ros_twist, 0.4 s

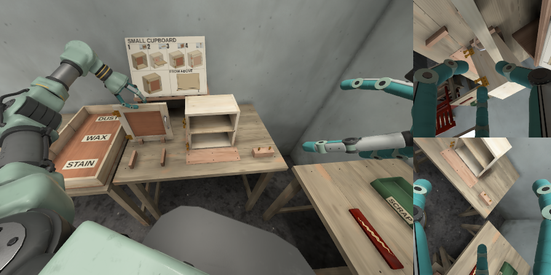R 373 -148 482, 58 46 -67, 70 -70 12, 142, tips 0 -82 147, 71 41 147, -71 41 147. L 564 510 300, 31 -44 -84, 90 41 12, 44, tips 0 30 146, 26 -15 147, -26 -15 147. Base. Head 19 45. Camera 102 28 662, 66 23 -71, 32 -95 0

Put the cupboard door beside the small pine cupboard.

right_twist: {linear: {x: 0.000, y: 0.000, z: 0.000}, angular: {x: 0.00, y: 0.00, z: 0.00}}
right_gripper: {position: 0.142}
right_thumb: {thumb_x: 0.000, thumb_y: 0.000, thumb_z: 0.000}
right_index: {index_x: 0.000, index_y: 0.000, index_z: 0.000}
right_middle: {middle_x: 0.000, middle_y: 0.000, middle_z: 0.000}
left_twist: {linear: {x: 0.025, y: 0.056, z: -0.077}, angular: {x: -0.03, y: 0.02, z: -0.01}}
left_gripper: {position: 0.044}
left_thumb: {thumb_x: 0.000, thumb_y: 0.000, thumb_z: 0.000}
left_index: {index_x: 0.000, index_y: 0.000, index_z: 0.000}
left_middle: {middle_x: 0.000, middle_y: 0.000, middle_z: 0.000}
cmd_vel: {linear: {x: 0.000, y: 0.000}, angular: {z: 0.000}}
head: {pan: 0.00, tilt: 0.00}
